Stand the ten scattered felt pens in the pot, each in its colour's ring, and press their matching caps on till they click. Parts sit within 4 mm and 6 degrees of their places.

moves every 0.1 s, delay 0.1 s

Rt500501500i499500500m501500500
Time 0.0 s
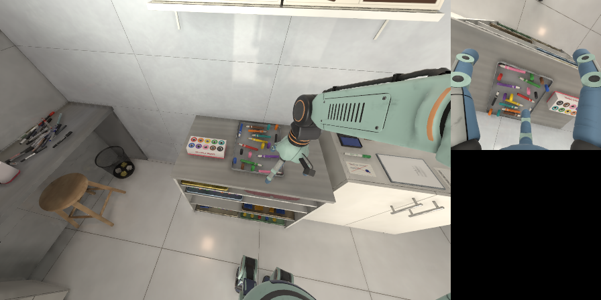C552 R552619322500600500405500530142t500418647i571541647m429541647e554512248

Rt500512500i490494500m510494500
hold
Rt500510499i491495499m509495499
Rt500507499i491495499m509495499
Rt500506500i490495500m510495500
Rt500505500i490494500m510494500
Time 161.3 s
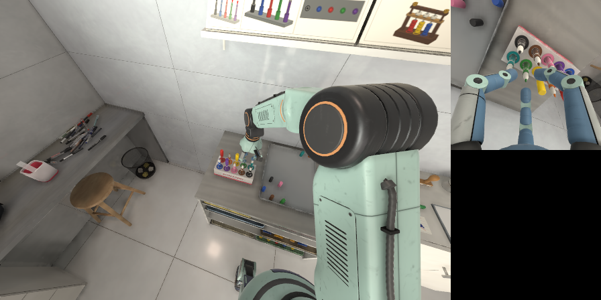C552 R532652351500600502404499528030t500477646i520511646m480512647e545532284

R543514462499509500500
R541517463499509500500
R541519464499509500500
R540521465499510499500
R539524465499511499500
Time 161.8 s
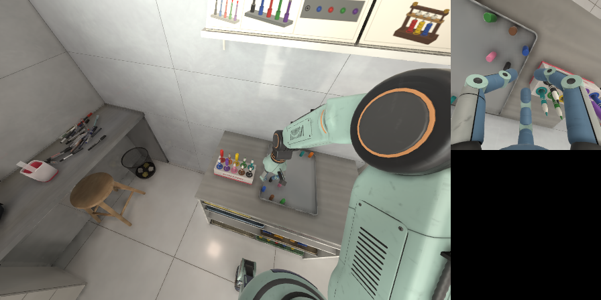C552 R555661331499600501410499544030t500477646i520511646m480512647e556528279

R537527467499511499500
R533528471500510500500
R524527478500507500500
R515523486499504499500
R506513494499502499500
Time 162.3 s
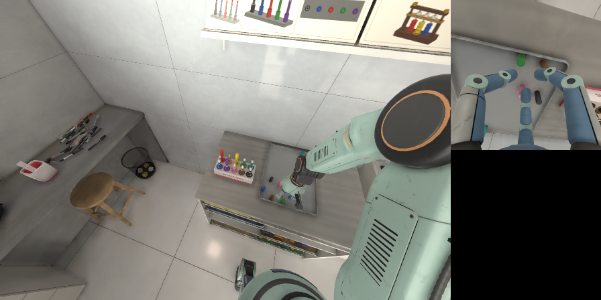C552 R571675316499600501419499558030t500477646i520511646m480512647e566533284

R501504498
hold
hold
R500509501
R500518501
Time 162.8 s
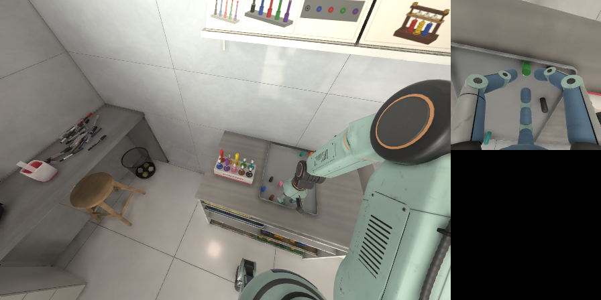C552 R572677315500600500419500559030t500477646i520511646m480512647e567535285

R500521500
R500519500
R500514500
R500508500
R500504500
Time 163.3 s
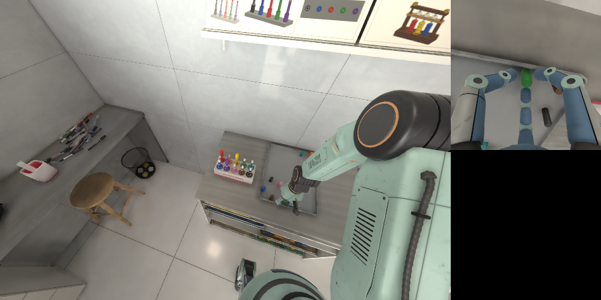C552 R572687315500600500419500559030t500477646i520511646m480512647e568542291

R500501500
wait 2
Rt500504500i496498500m505497499
hold
Rt500504500i496498500m505497500
Rt500504500i496498500m504498500
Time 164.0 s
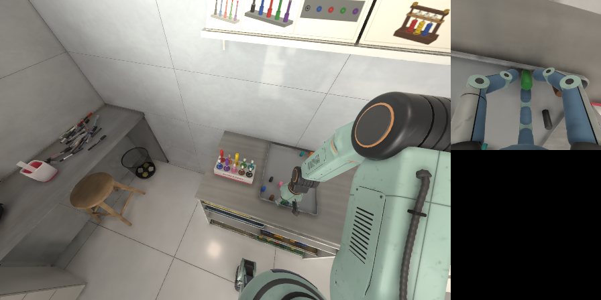C552 R572687315500600500419500559022t500481646i517510647m484509646e568542291

Rt500504500i496498500m504498500
Rt500504500i496498500m504498500
Rt500504500i496497500m504498500
Rt500504501i500500499m499500500
Rt500502499i495497498m505498498
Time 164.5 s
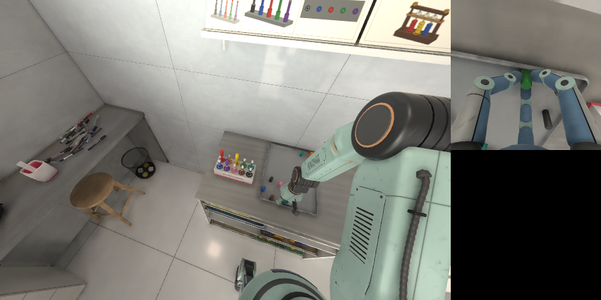C552 R572687315500600500419500559015t500485647i514508647m487508647e568542291

Rt500506496i489494494m511494494
Rt500510493i483490490m517490489
Rt500511494i483491490m517490490
Rm516492490
Rm516492491
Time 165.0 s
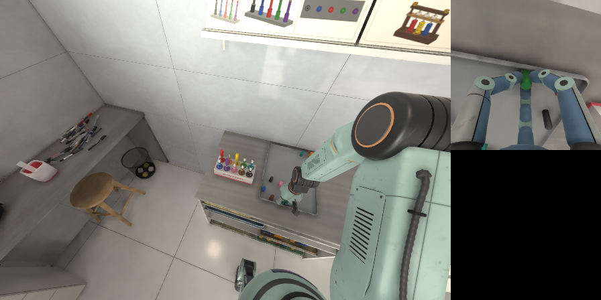C552 R572687315500600500419500559012t500486645i513507646m488506646e568542291

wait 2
R498481502502500499500
R494462506504498499500
R483454515506495499500
R474456525505491500500
R467462533503489500500
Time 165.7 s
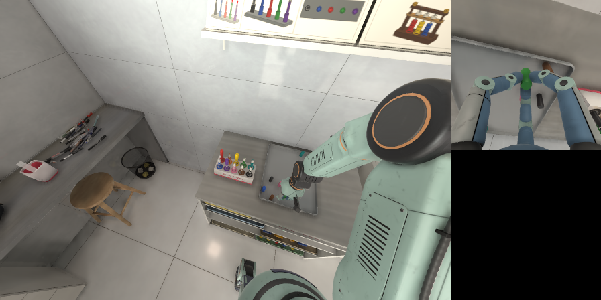C552 R566670322501600507415497553012t500486645i513507646m488506646e561529280

R464467538501489500500
R462471540499489500500
R460473541498488500500
R459477541497489500500
R459480541496490500500
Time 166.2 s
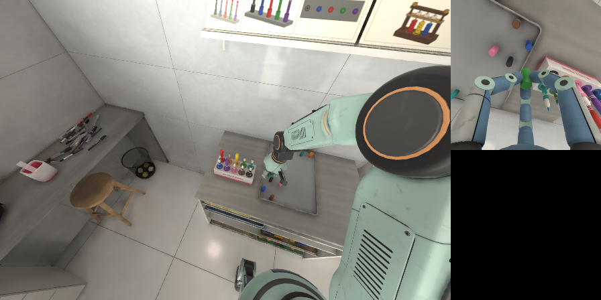C552 R547655340500600506407498536012t500486645i513507646m488506646e550528280

R460483541496491500500
R462487539497492499500
R468492533498493499500
R477496524498495500500
R488498513
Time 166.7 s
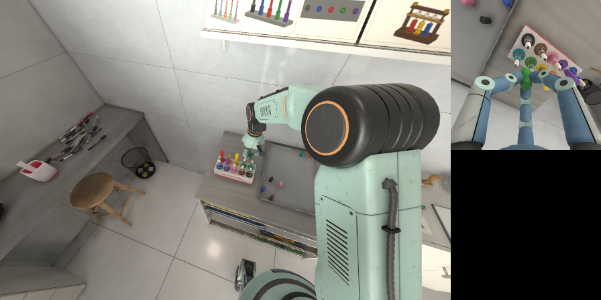C552 R528647360502600499402502521012t500486645i513507646m488506646e541539290

R496500504
hold
R500500500
R500501500
R500510501
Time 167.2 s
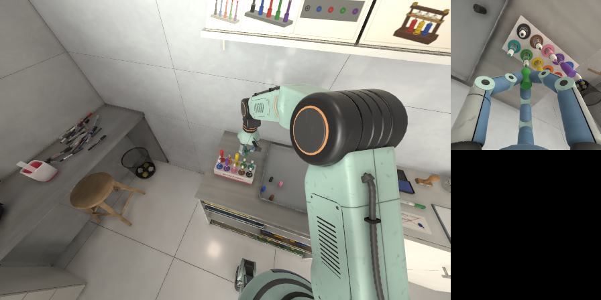C552 R525647362501600499402501520012t500486645i512507646m488506646e541540291

R500519501500500501500
R500521501
R500519500500500501500
R500517499m516493491
R501514500
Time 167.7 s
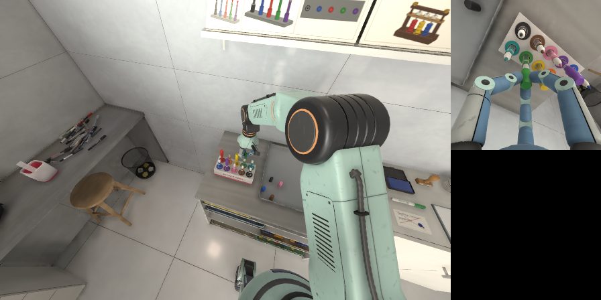C552 R525656362500600499402500520012t500486645i513507646m488506646e540544295

R501512500
R500509500
R500507500
R500505500
hold
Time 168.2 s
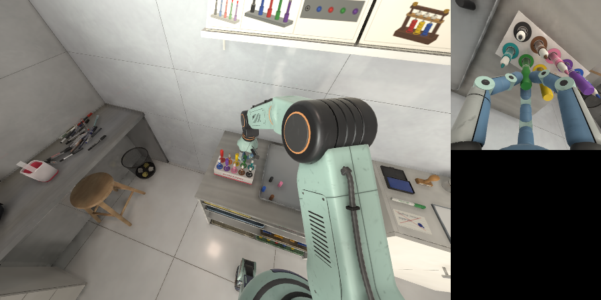C552 R525661363500600499402500520012t500486645i512507646m488507646e540546296

hold
R500503499t500506498i492496496m508496496
R500501499t500499500i499500500m501500500
R500500500t500498500i502501500m498501500
R501498501t500496500i503502500m497502500
R506486502500502500500t500493500i506504500m494504500
R515474504501504500500t500493500i506504500m493504500
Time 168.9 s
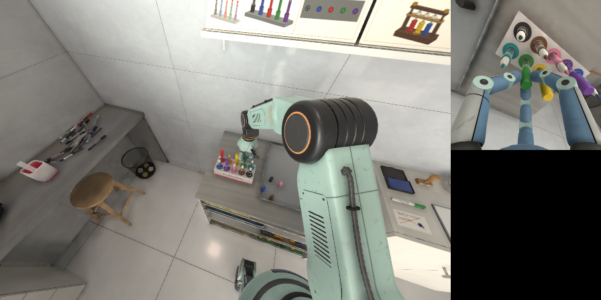C552 R526660363500600499402500520018t500483646i515508646m485508646e541545295

R533478509500507500500i504502500m495503500
R550490514498511500500t500499500
R558502518497513500500t500500501
R558509518497512500500
R557513516497512500500
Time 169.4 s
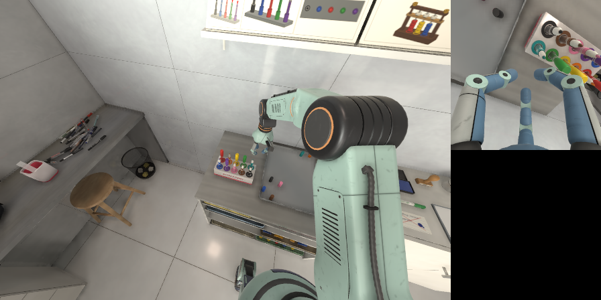C552 R548654369499600496407501537030t500477646i520511646m480512646e553548298

R557515516498512499500
R557518516499511499500
R557519517500511499500
R556520517501510499500
R554520516502509499500
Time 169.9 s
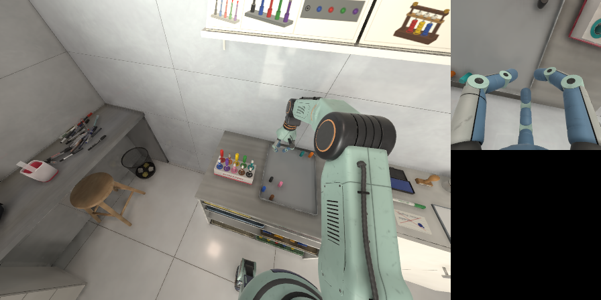C552 R580662378498600494417502556030t500477647i520511646m480512646e569566305

R554520515504509499500
R555520515505509499500
R553519515506508498500
R550519514507507497500
R541514512507506497500
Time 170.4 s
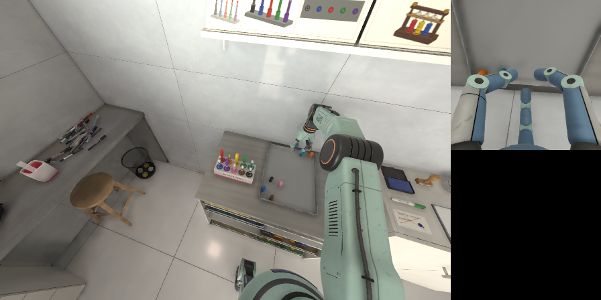C552 R609673387500600501427499569030t500477647i520511646m480512646e583588307

R531509509506504497500
R517505505
hold
R500500501
hold
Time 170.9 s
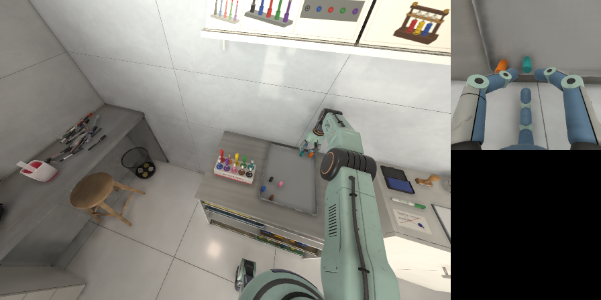C552 R620677390503600508431496572030t500477647i520511646m480512646e587596307

hold
R499510499
R499519498500501500500
R499522499
R500520500
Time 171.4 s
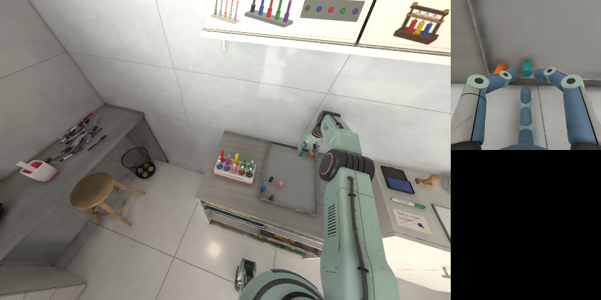C552 R620682389503600508431497573030t500477647i520511646m480512646e586599307

R500515500
R500509500
hold
hold
R500500500
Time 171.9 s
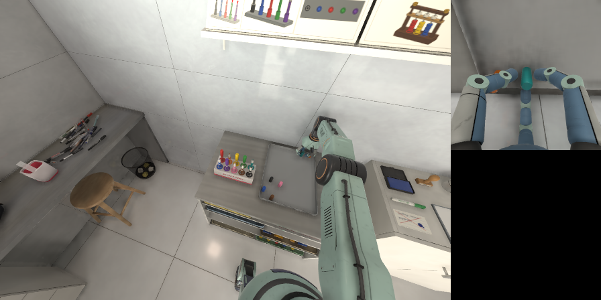C552 R620687390503600508431496573030t500477647i520511646m480512646e586604307

hold
Rt500505500i496498500m504498500
hold
Rt500505500i496498500
Rt500505500i496498500m504498500
Rt500505500i496498500m504498500
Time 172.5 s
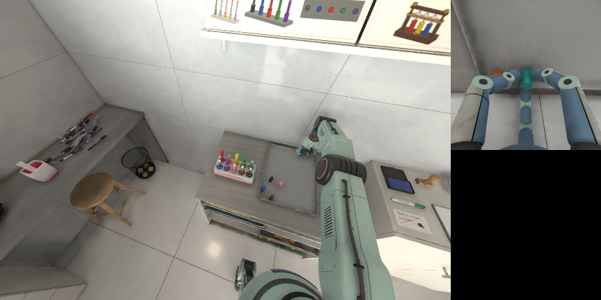C552 R620687390503600508431496573020t500483647i516509646m484510646e586604307

Rt500505500i496498500
Ri498499500m504498500
Rt500502499i498499499m501499500
Rt500506497i492495496m507496497
Rt500511494i487492492m512493492
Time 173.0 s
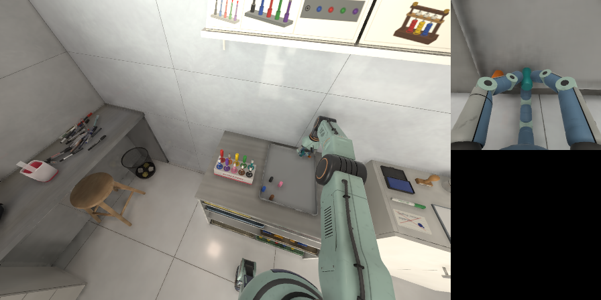C552 R620687390503600508431496573014t500487647i514508647m486508647e586604307

Rt500509495i488492493m511493493
hold
Ri489493494m510495495
hold
hold
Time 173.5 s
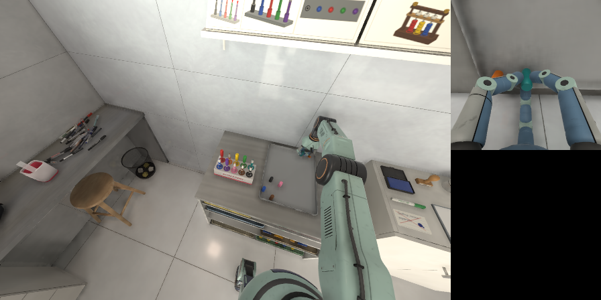C552 R620687390503600508431496573012t500487646i513508646m487507646e586604307

R492483497499499500500
R482467494497498501500
R467462489495496502500i488493493m511494494
R454467484493494503500
R447469482493492503500t500510495i487492492m513494493
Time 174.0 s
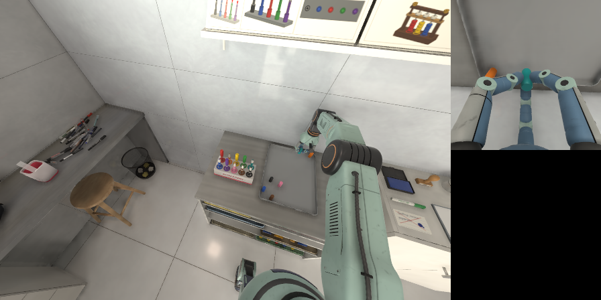C552 R606673385500600501427499569012t500487646i513508646m487507646e580581307

R444472480494491502500t500512494i485491491m515493492
R443474480496489502500i485490491
R442475480497488501500
R442477480499488501500
R441477479500487500500
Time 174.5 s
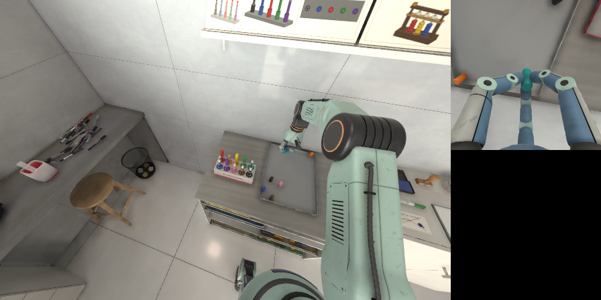C552 R576659374499600496415501553012t500488646i513507646m487507646e565556301

R442479479501486500500
R441480479502486500500
R442482479503485501500
R445485480503485501500t500510495i487492493m513494493
R456490484502488501500t500511494i485491491m514493492
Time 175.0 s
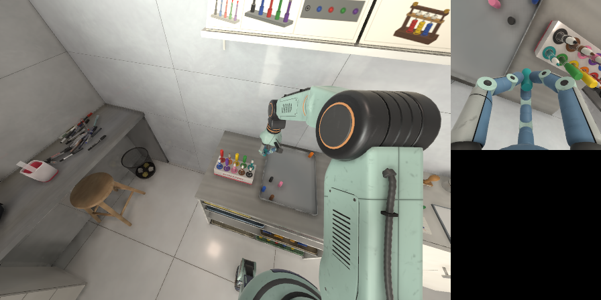C552 R545649362500600500404500528012t500488646i513507646m487507646e550539291

R466495488502491501500t500510495i487492492m513494493
R482499494t500509496i488493494m511494494
Rt500508496i489494494m510495495
hold
R501500500i489493494
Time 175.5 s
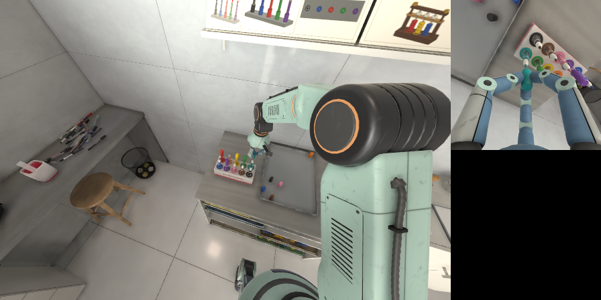C552 R535648359499600502402499520012t500487646i513508646m487508646e546536288

R501501500
R501508501
R501517501500499499500
R501521500
R500519500
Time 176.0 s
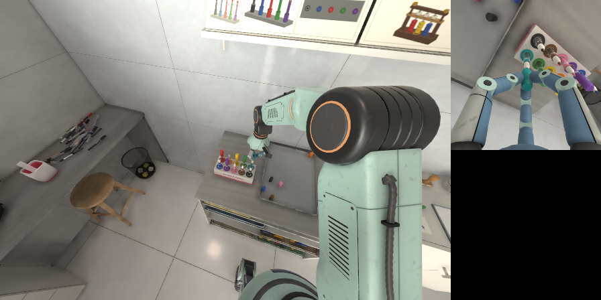C552 R536654359500600502402500520012t500487646i513508646m487508646e546538290

R500516500
R500515500
R500512500
R500509500
R500506500
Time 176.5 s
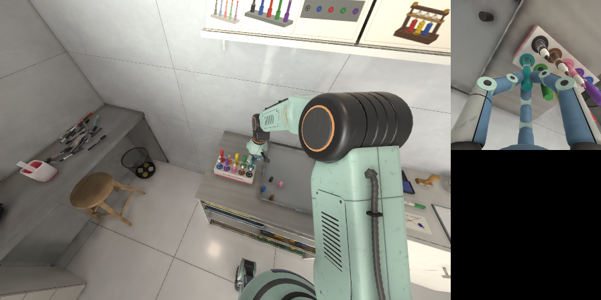C552 R536661359500600502402499520012t500488646i513508646m487508646e545542293

R500505499t500509496i488493493m511495494
Rt500510495i486492492m513494493
R500504500t500511494i485491491m514493492
Rt500512494i484491491m515492492
hold
Rt500509496i488493494m511494494
R500502500t500503499i496497498m504498498
R500501500t500499500i501500500m499501500
R500500500t500497500i503501500m498502500
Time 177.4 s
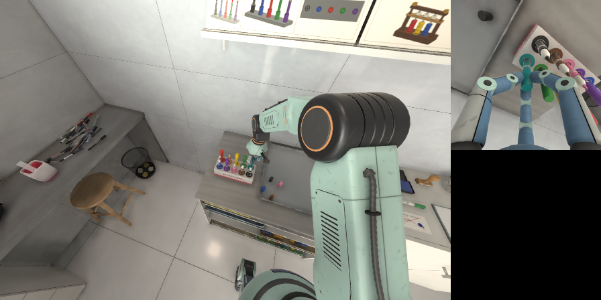C552 R536661360500600502402499520014t500487646i514508646m486508645e545542293

R501497499t500495500i504502500m496502500
R502485495500501500500t500491500i506504500m493504501
R506475489501501500500i505503500m495503501
R514480473501502500500m497501501
R522493458499503500500
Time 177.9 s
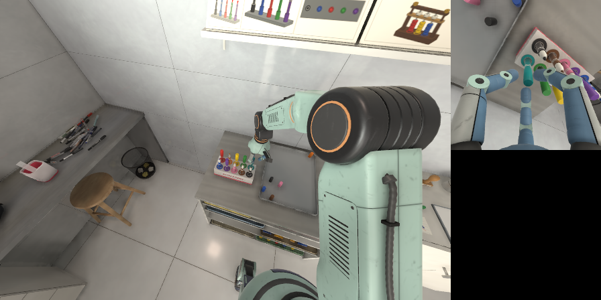C552 R539654353500600503402499521030t500477646i520512646m480512646e548534286

R524512454499504500500
R522527458500504500500
R518537465499503500500
R513541474498502500500
R507538485498501500500
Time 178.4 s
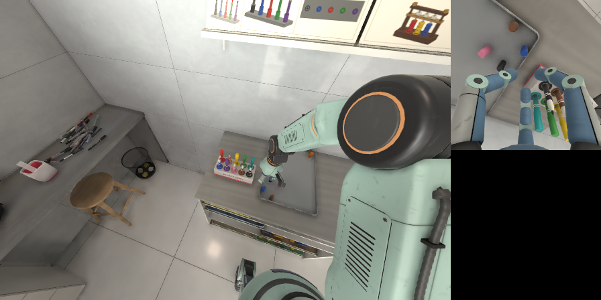C552 R550669333500600502404499527030t500477646i520512646m480511647e553533285

R503530493498501499500
R501517498
R500506500499500500500
hold
hold
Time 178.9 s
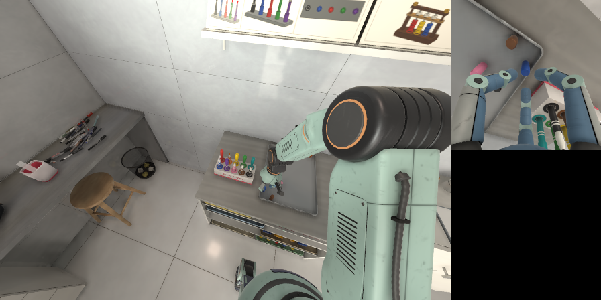C552 R551677331500600500404500528030t500477646i520512646m480511647e553538290

R501509501
R501518502501500500500
R501521502
R500520501
R500514500
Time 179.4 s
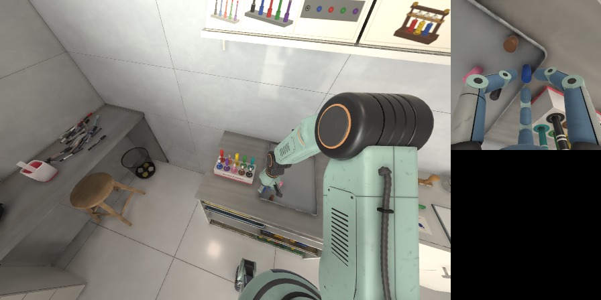C552 R551685331500600500404500528030t500477646i520512646m480511647e553544295

R500508500
hold
R500501500
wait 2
Rt500504500i497498500m504498500
hold
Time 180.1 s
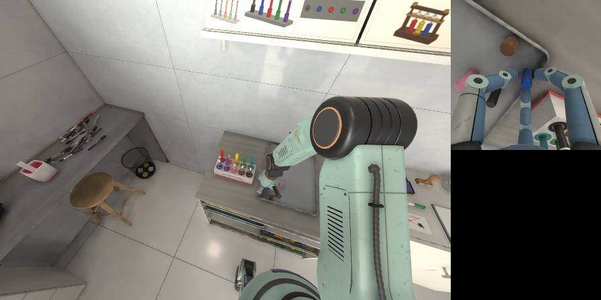C552 R551687332500600500404500528030t500477646i520512646m480511647e553546296

Rt500504500i497498500m505498500
Rt500504500i497498500m505498500
Rt500504500i497498500m505498500
Rt500504501i497498501m505497500
Rt500504501i496498501m505497500
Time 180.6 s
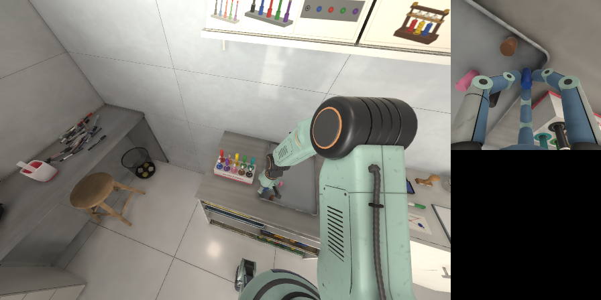C552 R551687332500600501404500528017t500484646i516509646m487508647e553546296

Rt500505500i496498500m502498500
Rt500503498i496498497m504497497
Rt500508495i490494494m511493493
Rt500512493i485491490m517490489
Rt500513493i484491491
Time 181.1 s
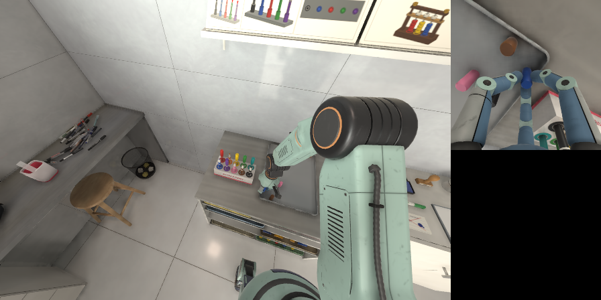C552 R551687332500600500404500528013t500486646i514508646m489507646e553546296

hold
Ri485491491
hold
Ri485490491
hold
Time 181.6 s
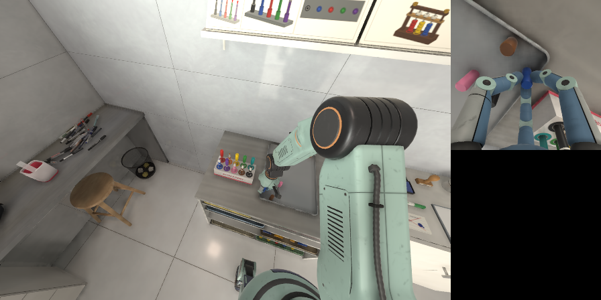C552 R551687332500600500404500528012t500487646i514508646m489506646e553546296

R500497500
R499479500501499500500t500510495i487492493m513493492
R495460502501498500500t500508496i490493494m511494494
R486448507501495499500
R475446511500492499500t500510495i488492493m513493492
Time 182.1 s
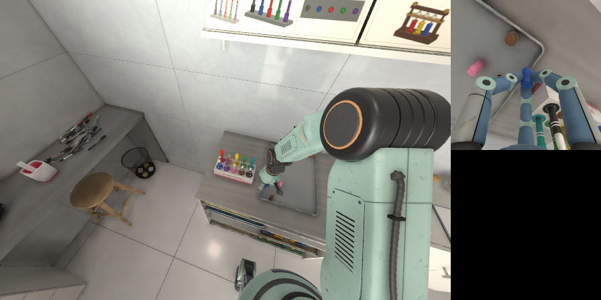C552 R548673333501600502403500524012t500486646i514508646m490507646e551536288

R465450518498489499500t500511494i486492492m514492491
R457458522497487499500t500512494i484491491m515491491
R451466525496486499500
R447472527495486499500
R444479528496487499500
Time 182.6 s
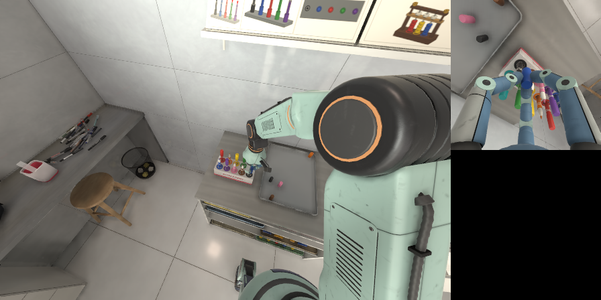C552 R525650344503600497400503501012t500486646i514508646m490506646e540532283

R442484529498488500500
R443489528501489501500
R447494526504491502500
R458502520504494503500
R470507515503496502500
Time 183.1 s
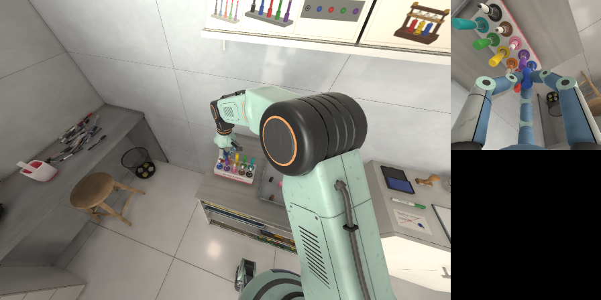C552 R496645358503600499402502483012t500486646i514508646m490506646e526542290

R485506508502498501500
R495502503
R500500500501500501500
hold
hold
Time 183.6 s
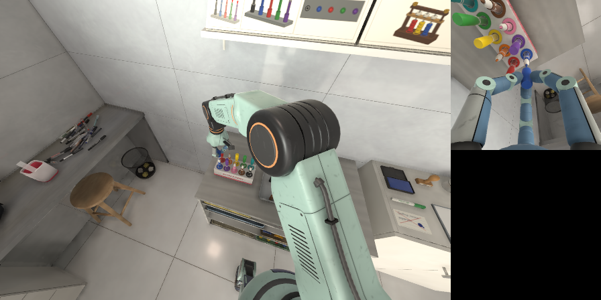C552 R492647360501600501402502481012t500486646i514508646m490506646e524545291

R500510502499500500500
R499520503498500500500
R499524502
R500521501
R501517499
